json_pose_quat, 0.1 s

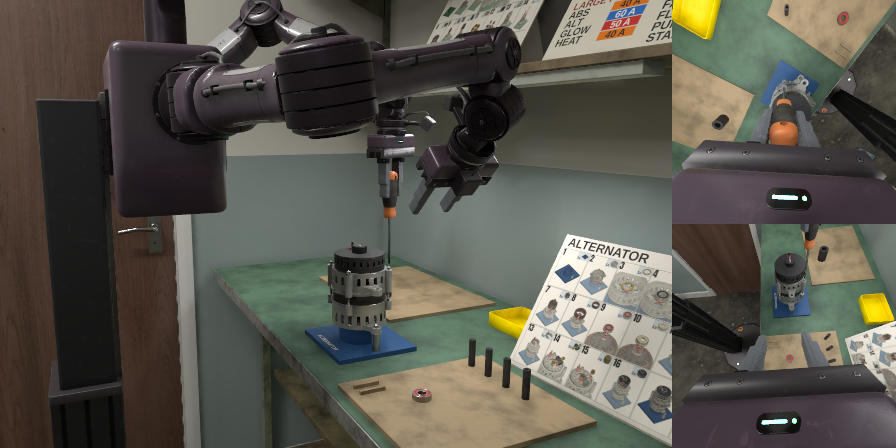R 432 -271 366, 0 71 -71, 100 0 0, 50. L 514 14 354, 0 0 -100, -91 -42 0, 32. Base. Camera -87 -1055 494, 40 90 -17, 91 -40 0
{"right": {"position": [0.432, -0.271, 0.366], "rotation": [0.270, -0.652, -0.655, -0.271], "gripper": 0.050}, "left": {"position": [0.514, 0.014, 0.354], "rotation": [0.002, -0.842, 0.540, 0.000], "gripper": 0.032}, "base": [0.000, 0.000, 0.000]}

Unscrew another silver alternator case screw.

{"right": {"position": [0.432, -0.270, 0.366], "rotation": [0.269, -0.652, -0.655, -0.271]}, "left": {"position": [0.513, 0.014, 0.355], "rotation": [0.002, -0.689, 0.725, 0.000], "gripper": 0.023}}
